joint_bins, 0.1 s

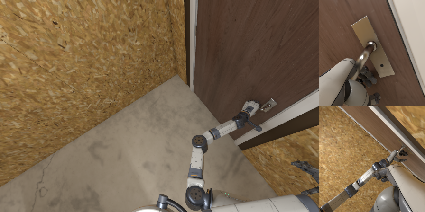R joints -14 30 61 123 131 -96 46, 239 -236 1155, -19 98 -5, 98 18 -4, 96, tips 15 -12 123, 21 106 124, 4 106 125, -13 107 122, -28 104 102. L joints 64 6 -76 60 23 -27 57, 620 -120 934, 33 -38 -87, -83 33 -45, 20, tips 15 -29 124, 21 -64 126, 4 -64 125, -12 -65 122, -27 -68 109. Torso joints 598. Camera 170 227 2007, 32 24 -92, 23 -96 -17

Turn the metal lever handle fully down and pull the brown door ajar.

128 128 128 128 128 128 128 255 128 128 128 128 128 128 128 128 128 128 128 128 128 128 128 128 128 127 126 138 130 127 53 128 128 128 128 128 128 128 128 128 128 128 128 128 128 128 128
